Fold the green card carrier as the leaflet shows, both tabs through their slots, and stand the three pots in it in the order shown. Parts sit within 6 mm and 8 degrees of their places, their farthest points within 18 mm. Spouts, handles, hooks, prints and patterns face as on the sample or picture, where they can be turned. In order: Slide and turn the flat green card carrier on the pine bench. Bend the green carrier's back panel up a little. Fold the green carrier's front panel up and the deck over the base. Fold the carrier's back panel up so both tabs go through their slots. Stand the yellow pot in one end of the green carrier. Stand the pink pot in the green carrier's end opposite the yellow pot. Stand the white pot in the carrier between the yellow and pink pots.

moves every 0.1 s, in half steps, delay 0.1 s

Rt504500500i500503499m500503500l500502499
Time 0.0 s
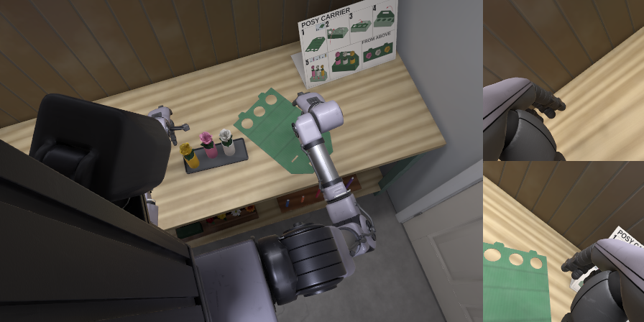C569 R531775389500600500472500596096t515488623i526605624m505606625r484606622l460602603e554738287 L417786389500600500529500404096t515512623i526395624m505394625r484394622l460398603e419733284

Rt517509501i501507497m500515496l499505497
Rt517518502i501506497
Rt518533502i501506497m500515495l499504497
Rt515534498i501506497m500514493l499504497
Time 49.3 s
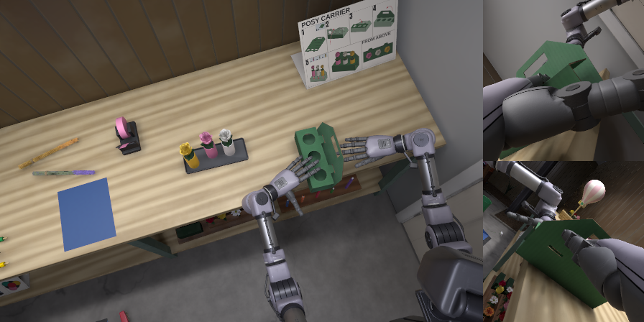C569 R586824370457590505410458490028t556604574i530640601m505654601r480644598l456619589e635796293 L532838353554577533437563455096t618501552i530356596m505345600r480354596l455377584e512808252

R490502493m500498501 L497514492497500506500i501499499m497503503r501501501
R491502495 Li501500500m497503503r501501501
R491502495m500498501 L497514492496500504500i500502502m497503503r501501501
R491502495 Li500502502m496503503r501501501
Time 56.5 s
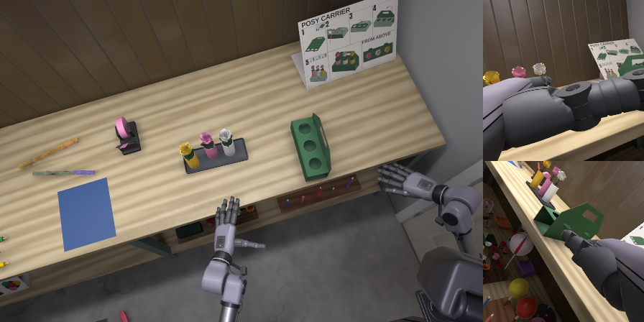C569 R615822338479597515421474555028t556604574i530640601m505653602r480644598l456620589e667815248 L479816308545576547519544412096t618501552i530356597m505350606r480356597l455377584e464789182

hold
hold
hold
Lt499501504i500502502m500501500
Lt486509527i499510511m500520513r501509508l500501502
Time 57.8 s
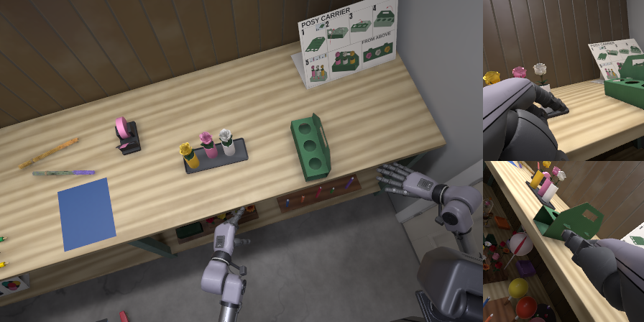C569 R615822338479597515421474555028t556604574i530640601m505653602r480644598l456620589e667815249 L479816308545576547519544412071t519512623i526396625m505457575r489460568l473463564e463789182

B507501481
B512501464
B516501453
B516501453
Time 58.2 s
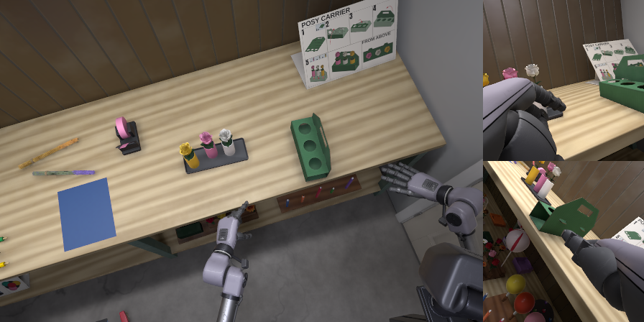C569 R621822338480597516424474560028t556604574i530640601m505653602r480644598l456620589e668815246 L483816316547576545514544411071t515512623i526395625m505456574r489460566l473463560e461789192

B512501464
L500500497 B505501483
hold
hold
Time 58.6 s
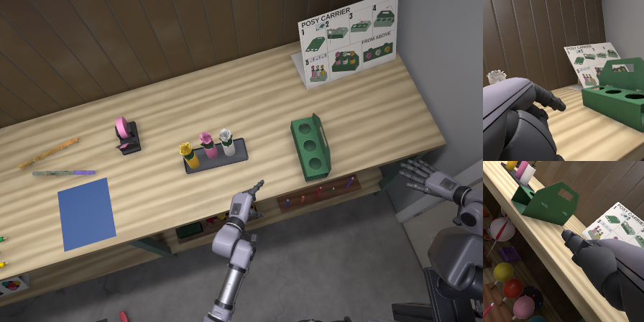C569 R634822339481596519431474567028t556604574i530640601m505653602r480644598l456620589e670815242 L494816332552576540504544410071t515512623i526395625m505456574r489460566l473463560e458789210

hold
hold
hold
hold
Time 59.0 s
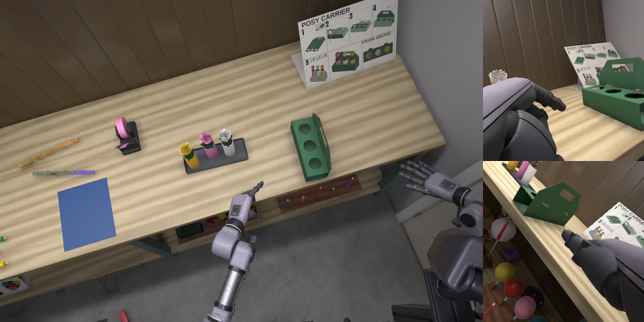C569 R633822339481597518430474567028t556604574i530640601m505653602r480644598l456620589e670815242 L493816331552576540505544410071t515512623i526395625m505456574r489460566l473463560e458789209

hold
hold
hold
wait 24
L488498508499494499500t500493501i500505501
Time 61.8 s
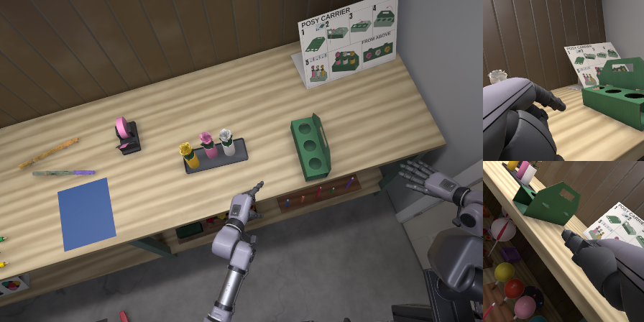C569 R633822339481597518430474567028t556604574i530640601m505653602r480644598l456620589e670815242 L493816331552576540505544410071t515512623i526395625m505456574r489460566l473463560e458789209

L470498516497488494500t500489501i499508501
L446496524492482490500t500487501i499511501
L426492527491476489500t500488500i499510500
L413488527490472488500t500489500i499510500
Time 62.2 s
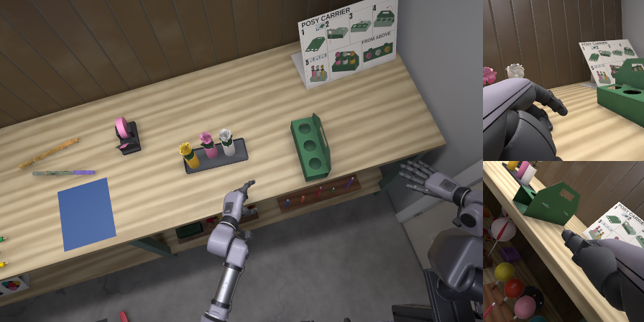C569 R633822339481597518430474567028t556604574i530640601m505653602r480644598l456620589e670815242 L485815335551575542516540410055t515500624i525405626m505456574r489460566l473463560e457788211

L409486523490468488500t500493500i499511500
L406486520490468488500t500493500i500505500
L407488518490470488500i500504500
L409486520490470488500t500496500i500502500
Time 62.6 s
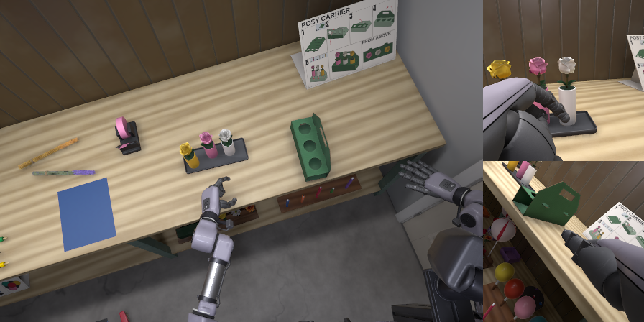C569 R633822339481597518431474567028t556604574i530640601m505653602r480644598l456620589e670815242 L465812340548574547540530413039t515490624i524416626m505456574r489460566l473463560e452780213

L406486523490468488500t500487499i499512499m500500498r500500498l500499498
L408488521490470488500t499500500i500502500m500501500r500500499l500499500
L406488523488470486500t500493500i499508499m500500499r500500499l500500499
L412488528488470489500t500507500i501495500m500500501r500500501l500500501
